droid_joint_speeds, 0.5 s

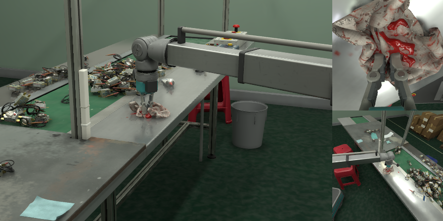R joints 66 219 219 0 -90 24, 421 -838 763, 0 0 -100, -100 0 0, 4. Torso joints 458. Camera 979 442 1217, -42 -86 -31, -90 44 1

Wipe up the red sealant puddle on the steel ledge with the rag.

[-0.04, 0.017, 0.017, 0.00, 0.00, 0.04, 0.92, 0.000]
